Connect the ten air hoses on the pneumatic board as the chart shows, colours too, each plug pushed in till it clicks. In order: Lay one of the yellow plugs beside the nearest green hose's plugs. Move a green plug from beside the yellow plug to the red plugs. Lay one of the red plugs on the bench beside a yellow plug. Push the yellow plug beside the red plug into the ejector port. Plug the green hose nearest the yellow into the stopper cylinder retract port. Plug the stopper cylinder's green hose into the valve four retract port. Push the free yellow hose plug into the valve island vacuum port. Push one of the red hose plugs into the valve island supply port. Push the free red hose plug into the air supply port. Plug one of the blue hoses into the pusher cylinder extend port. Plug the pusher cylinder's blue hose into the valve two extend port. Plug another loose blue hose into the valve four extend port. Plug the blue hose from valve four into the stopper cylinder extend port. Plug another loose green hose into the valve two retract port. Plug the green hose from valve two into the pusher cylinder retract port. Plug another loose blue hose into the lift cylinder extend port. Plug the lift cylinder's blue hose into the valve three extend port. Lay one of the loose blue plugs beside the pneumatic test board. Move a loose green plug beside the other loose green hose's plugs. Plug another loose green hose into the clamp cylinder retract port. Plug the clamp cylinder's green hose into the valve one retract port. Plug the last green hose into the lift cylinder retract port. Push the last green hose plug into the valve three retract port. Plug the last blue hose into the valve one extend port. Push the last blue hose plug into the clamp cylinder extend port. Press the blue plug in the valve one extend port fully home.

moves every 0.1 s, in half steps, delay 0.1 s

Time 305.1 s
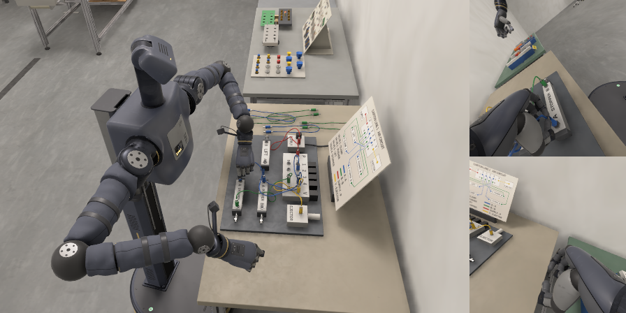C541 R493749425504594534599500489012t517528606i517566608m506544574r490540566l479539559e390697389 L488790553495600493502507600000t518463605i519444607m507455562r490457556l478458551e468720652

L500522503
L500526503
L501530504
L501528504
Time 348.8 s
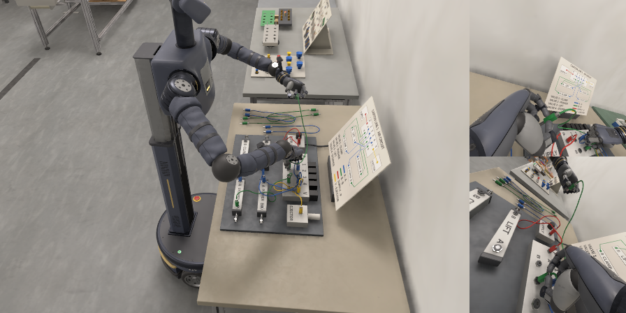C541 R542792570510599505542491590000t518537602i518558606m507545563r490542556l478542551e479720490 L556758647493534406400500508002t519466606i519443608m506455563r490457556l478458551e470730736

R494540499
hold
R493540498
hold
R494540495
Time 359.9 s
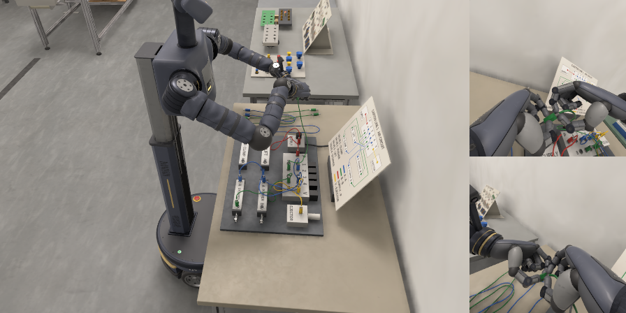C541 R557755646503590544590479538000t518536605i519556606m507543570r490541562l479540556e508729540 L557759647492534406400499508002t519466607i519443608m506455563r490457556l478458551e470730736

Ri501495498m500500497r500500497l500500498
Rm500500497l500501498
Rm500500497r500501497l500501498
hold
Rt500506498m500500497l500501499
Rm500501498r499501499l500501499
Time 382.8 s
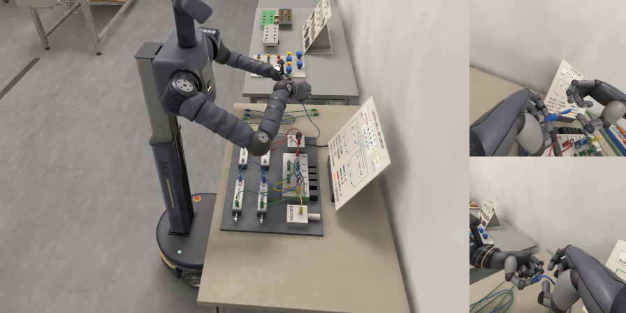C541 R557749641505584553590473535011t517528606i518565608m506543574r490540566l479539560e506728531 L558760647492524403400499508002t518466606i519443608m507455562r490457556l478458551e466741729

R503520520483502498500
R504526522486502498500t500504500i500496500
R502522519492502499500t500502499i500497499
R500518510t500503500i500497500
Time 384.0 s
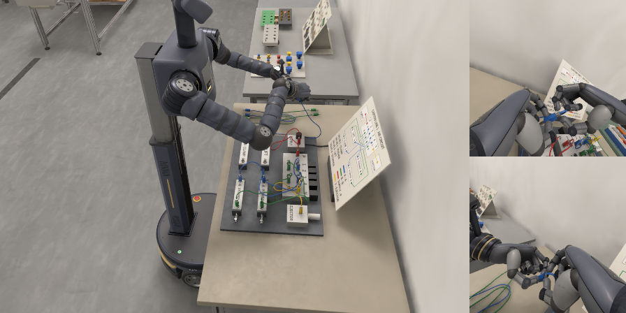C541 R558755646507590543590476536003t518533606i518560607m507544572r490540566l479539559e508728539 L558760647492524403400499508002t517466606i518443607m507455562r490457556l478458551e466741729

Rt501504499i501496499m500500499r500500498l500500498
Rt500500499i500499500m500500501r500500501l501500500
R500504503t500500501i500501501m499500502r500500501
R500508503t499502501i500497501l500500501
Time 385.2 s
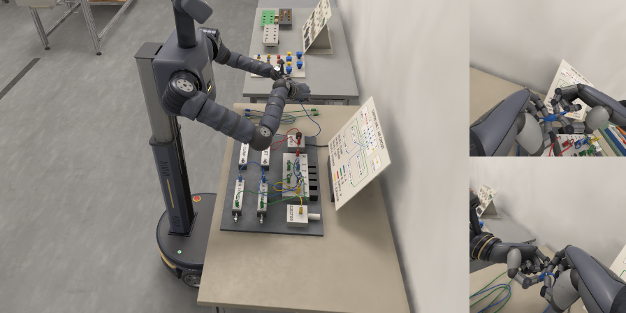C541 R558756646507590543590476536000t518537606i519555607m507543570r490540563l479539557e508729540 L558760647492524403400499508002t517466606i518443608m507455562r490457556l478458551e466741729

Rm500500497r500500497
Rm500500497r500500497l500500498
Rm500500497r500501497l500500498
hold
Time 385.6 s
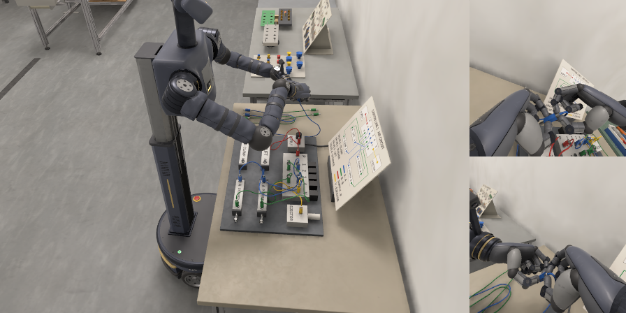C541 R558756646507590543590476536000t518537606i519555607m507544566r490540560l479539554e508729540 L558760647492524403400499508002t517466606i518443608m507455562r490457556l478458551e466741729

Rm500501498r500501498l500501498
hold
hold
Rr499501499l500501499
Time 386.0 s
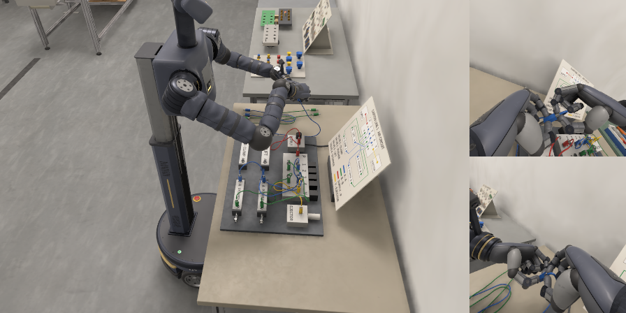C541 R558756646507590543590476536000t518537605i519555607m507544563r490541557l479540552e508729540 L558760647492524403400499508002t517466606i518443608m507455562r490457556l478458551e466741729

Rr499501500l500501500
Rt500502499i500498499m500499504r500500502l500500502
Rt500497500i500504500m500500507r500499506l501499505
Rt500495501i499506500m500499510r500499505l501498507
Rt500495501i499506500m500500508
Ri499504501m499500507r500500502
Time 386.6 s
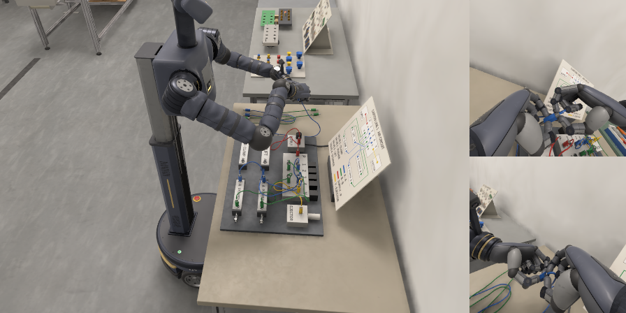C541 R558756646507590543590476536001t518535606i519559607m507544569r490540562l479540556e508729540 L558760647492524403400499508002t517466606i518443608m507455562r490457556l478458551e466741729

R500500500t500499500i500501500r500500502
R500496497m500501504r500500502l500500501 Lt501493498
R500494497r500500502
Rr500500502
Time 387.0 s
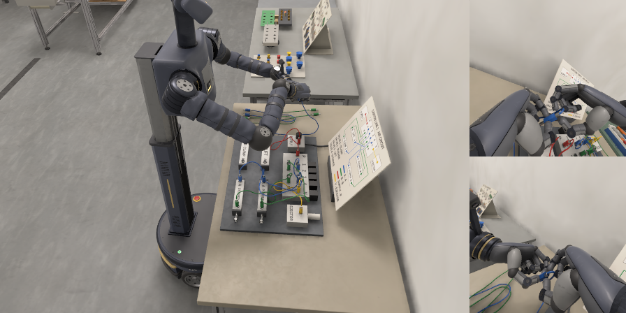C541 R558756646507590543590476536006t517532606i518562608m506543575r490540564l479539559e508729539 L558760647492524403400499508002t517466606i518443607m507455562r490457556l478458551e466741729

Rm500500501
Rm499500500
hold
Rm500500499
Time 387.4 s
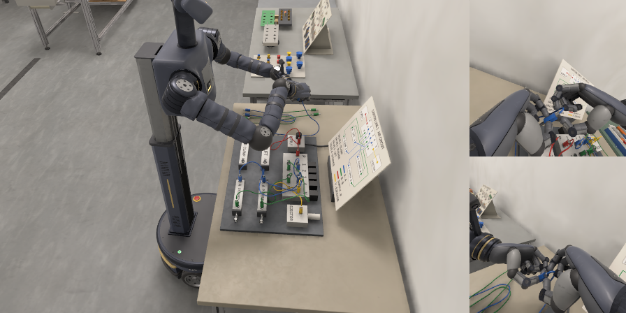C541 R558756646507590543590476536006t517532606i518562607m506544576r490540566l479539560e508729539 L558760647492524403400499508002t517466607i519443607m507455562r490457556l478458551e466741729

hold
R498500501494498502500m500500499
R499498506484498505500
R500498507480498507500
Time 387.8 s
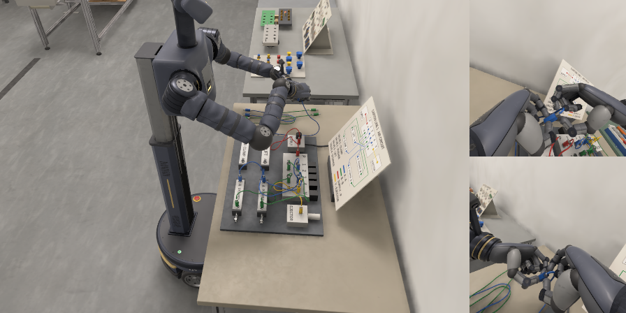C541 R558756646506591542590477537005t517532606i518562607m506544575r490540566l479539560e508728540 L558760647492524403400499508002t517466607i519443607m507455562r490457556l478458551e466741729

R501498504488498504500
hold
hold
hold
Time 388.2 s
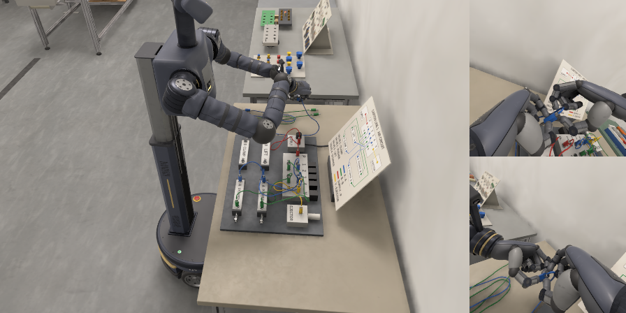C541 R558755646503594533590483540005t517532606i518562607m506544574r490540566l479539560e511724543 L558760647492524403400499508002t517466607i519443607m507455562r490457556l478458551e466741729

Rt500503499i500498499m500500499r500500499l500500499
Rt500501500i499500500m501500500r500500501l501500500
Rt500503499i500498499m500500499r500500499l500500499
Rt501504498i501496498m500500497r500500497l500500498
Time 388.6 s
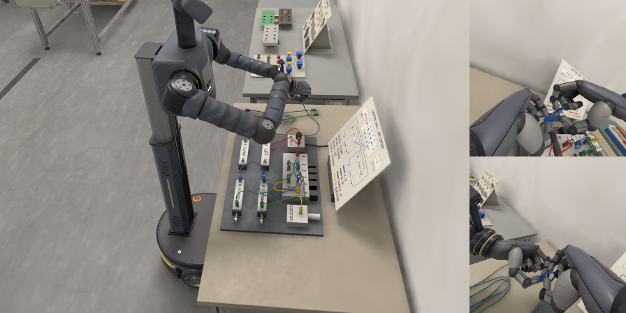C541 R558755646503594534590483540003t517534606i518561607m506544573r490540566l479539559e511724543 L558760647492524403400499508002t517466607i519443607m507455562r490457556l478458551e466741729

Rt501506498i501494498l501500497
Rt500499502i500500502m500500502r500500502l500500501
Rt500498501i500501501r500500502
Rt500501500i500499500m500500501r500501500l500501500
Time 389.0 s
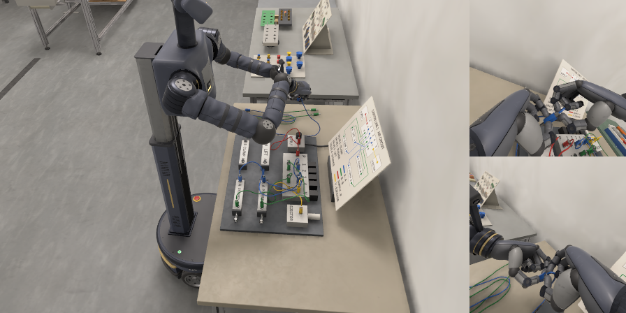C541 R558755646503594534590483540000t518537605i519557606m506543571r490540564l479539557e511724543 L558760647492524403400499508002t517466607i519443607m507455562r490457556l478458551e466741729

Rt500499501i500500501m500500502r500500501l500500501
R500502500e503494500
R501504502 Lt502492497
R501504502m500501502
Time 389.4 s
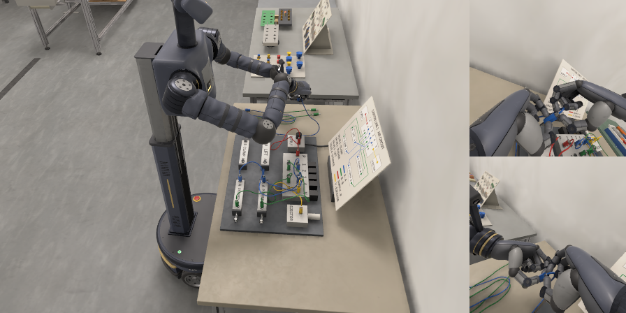C541 R558755646503594534590483540000t518535606i519558608m506543574r490540566l478539559e511723543 L558760647492524403400499508002t517467607i519443607m507455562r490457556l478458551e466741729

hold
R498502501
R500500500
Rt499500500
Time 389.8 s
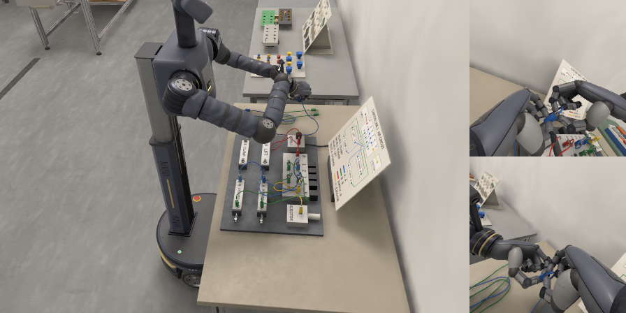C541 R559756646503594534590483540001t518535607i519559608m506544575r490540566l478539560e511723543 L558760647492524403400499508002t517467607i519443607m507455562r490457556l478458551e466741729

hold
hold
Rt500495500i499505500
Rm499500500
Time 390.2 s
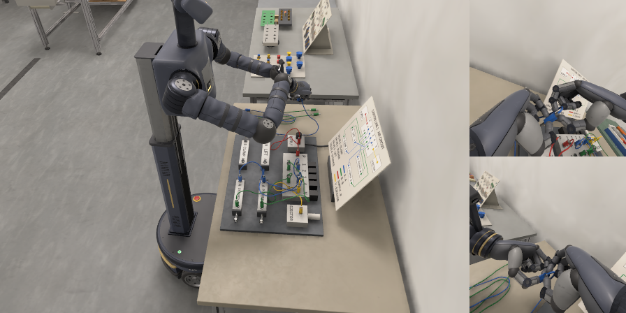C541 R559756646503594534590483540001t517535607i519559608m506544575r490540566l478539560e511723543 L558760647492524403400499508003t518467607i519443607m507455562r490457556l478458551e466741729

hold
L500500500
R500500497t500496500i499505500
R505500484t500494501i499506500
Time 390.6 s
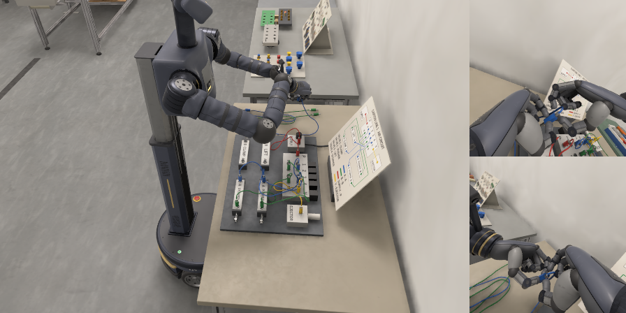C541 R559756646503594534590483540008t517530607i518563608m506544574r490540566l478539560e511723543 L558760647492524403400499508003t518467607i519443607m507455562r490457556l478458551e466741729

R511494472t500495500i499505499 Lt501491496i502508496
R510474467m501500500
R503458475
R494462495
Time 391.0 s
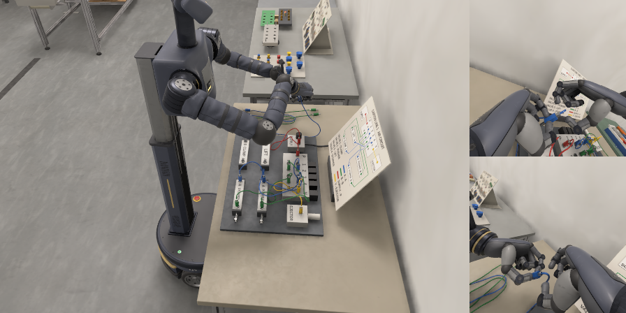C541 R560754642503594534590483540017t517525607i517569608m506544575r490540566l478539560e511722539 L558760647492524403400499508002t518466607i519443607m507455562r490457556l478458551e466741729

R490476513
R492488513
hold
hold
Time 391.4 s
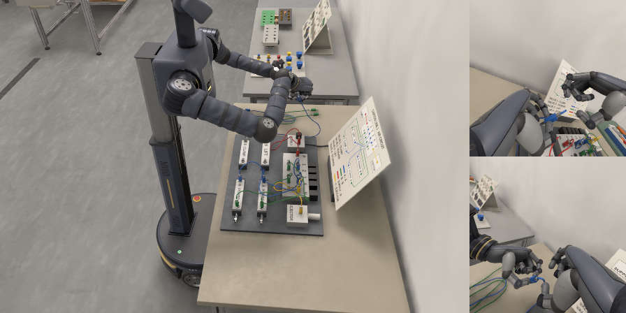C541 R559748642503594533590483540017t517525607i517570607m506544574r490540566l478539560e512719539 L558760647492524403400499508002t518466607i520443608m507455562r490457556l478458551e466741729

hold
hold
hold
hold
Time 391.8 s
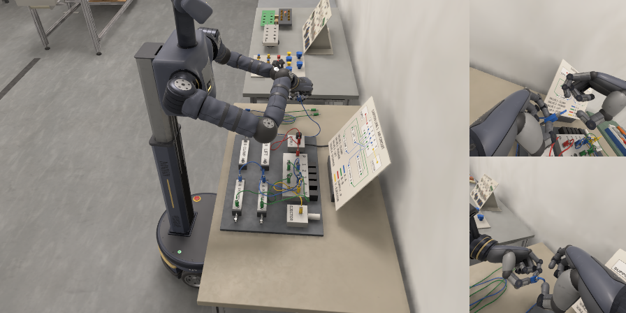C541 R559748642503594534590483540017t517525607i517570607m506544574r490540566l478539560e512719539 L558760647492524403400499508002t518466607i520443608m507455562r490457556l478458551e466741729

hold
hold
R504508495503500500500
R506520491507500500500
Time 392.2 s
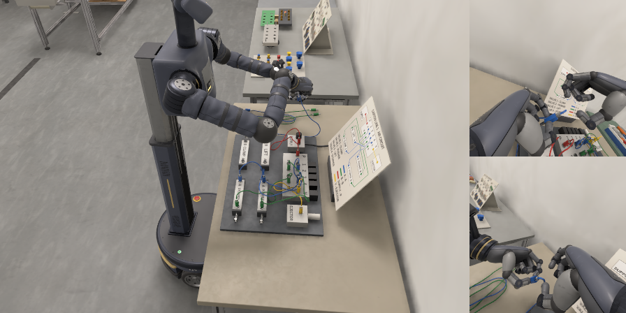C541 R559748642503594534590483540017t517525607i517570607m506544574r490540566l478539560e512719539 L558760647492524403400499508002t518466607i520443608m507455562r490457556l478458551e466741729

R509534488510500500500
R507540492510500500500e485526487
R500530510
R489514528t500504500i500496501
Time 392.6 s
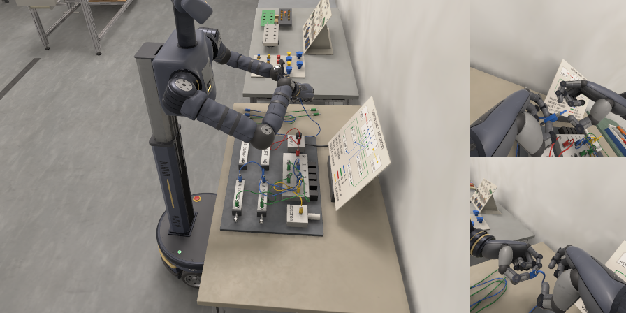C541 R561755641503592540590480539017t517524607i517570607m506544574r490540566l478539560e509724536 L558760646492524403400499508002t518466607i520443608m507455562r490457556l478458551e466741729

R487502532t500505500
R491496522i500495500
R494496509i501495500
Rt500501500
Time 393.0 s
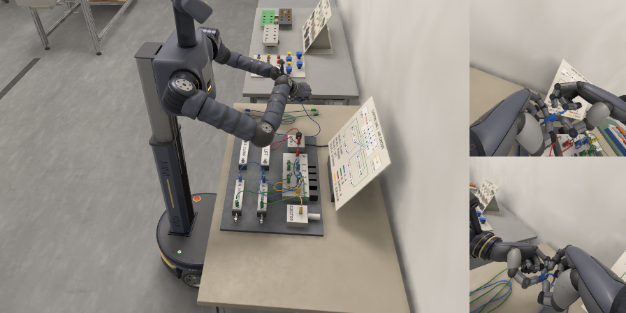C541 R559756646503592540590480539010t517529607i517565608m506544574r490540566l478539560e510726540 L558760647492524403400499508002t518466607i520443608m507455562r490457556l478458551e466741729

Rt500502500
Rt500503500i500496500
Rt500503500
Rt500503500
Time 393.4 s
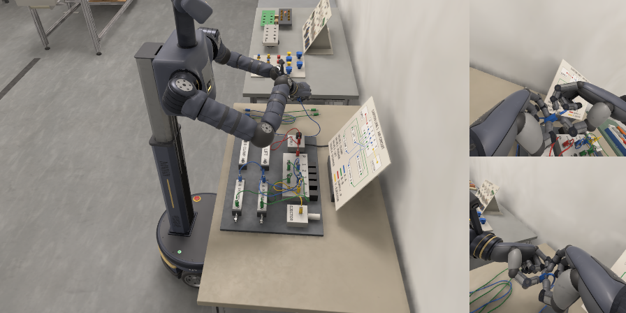C541 R558755646503592540590480539005t517532607i518560608m506544574r490540566l478539560e510726541 L558760647492524403400499508002t517466607i520443608m507455562r490457556l478458551e466741729

Rt500500499i500498499
Rt501503498i501496498m500500498r500500498l501501498
R498504501t500499499i500499499m499500500r499500500l501500500
R500506503t500502499i500497499m500500499r500500499l500500499
R500504503t500501501i500498501m500500501r500500501l500500501
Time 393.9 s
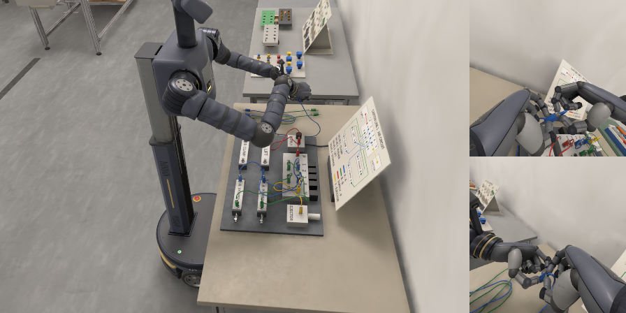C541 R558756646503592540590480539001t518534605i519557607m506544573r490540565l479539559e510726541 L558760647492524403400499508002t517466607i520443608m507455562r490457556l478458551e466741729

Rt500503501i500496501 Lt502491495
Rt500499501i500500501
Rt500503499i500497499r500500499l500500499
Rt500506497i501495497m500500497r500500497l500500497
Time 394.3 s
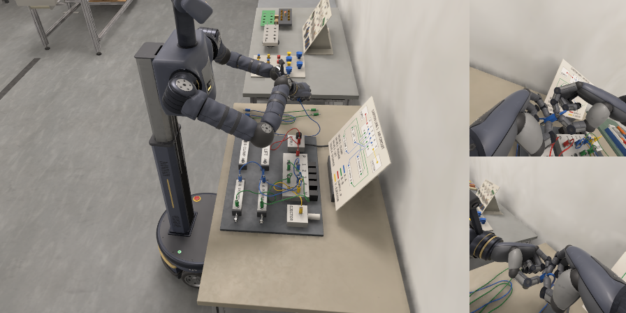C541 R558756647503592540590480539000t518535606i519555608m506543573r490540566l479539560e510726541 L558760647492524403400499508002t517466607i520443608m507455562r490457556l478458551e466741729

Rt501508496i502493496l501500497
Rt501507497m500500497r500500497
Rm500500497r500500497l501501498
R498502501m500500497l501500498
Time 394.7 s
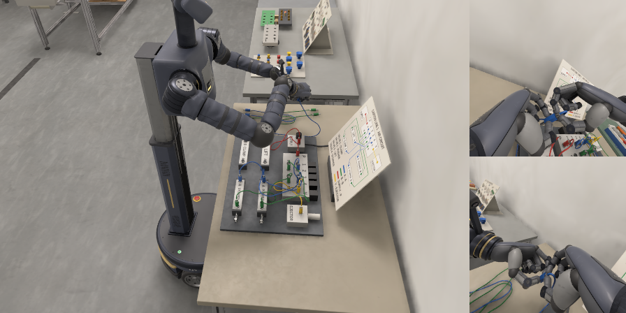C541 R558756646503592540590480539000t518537605i520555608m506544570r490540563l479539557e510726541 L558760647492524403400499508002t517466607i520443608m507455562r490457556l478458551e466741729

Rm500500497r500500497l500500498
Rl500500498
Rt500504498i499496497m500500501r500501500l500501500
Rt500499500i499502499m500500504r500500502l500500502
Rt500496501i499506500m500500506r500501505l500499506
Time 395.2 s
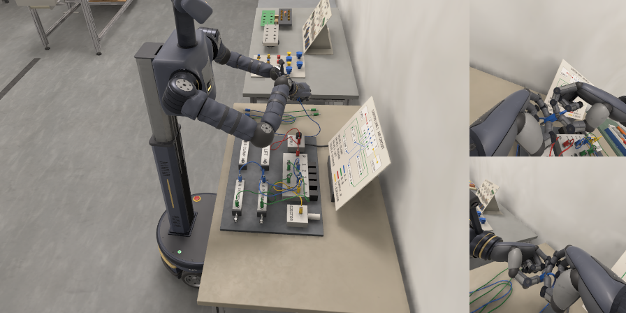C541 R558756647503592540590480539000t518537606i520555608m506544567r490540559l479540554e509726541 L558760647492524403400499508002t517466607i520443608m507455562r490457556l478458551e466741729

Rt500495502i499507501m500500503
Rt500495502m500500503r500501503l500499502
R500500500t500497501m500500505r500500502l500500501
R502496499t500499500
